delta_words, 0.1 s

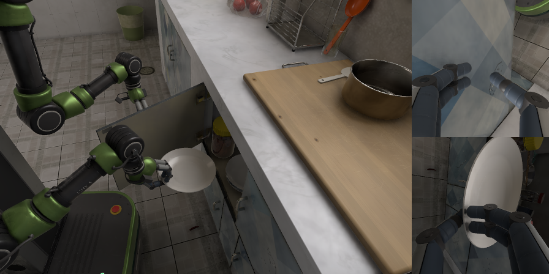R -104 690 503, 57 73 38, 58 -69 43, 0, tips 0 -23 149, 12 -8 133, -12 -9 132. L -223 708 779, 34 71 -62, -35 71 62, 26, tips 0 22 145, 12 -21 146, -12 -21 147. Camera 924, 2 71 70, 100 -3 0

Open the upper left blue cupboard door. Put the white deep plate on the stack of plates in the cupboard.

R down 27 tipaway 0t500516496i500488489m500488489 L right 1 down 28 open 1t500500500i500500500m500500500
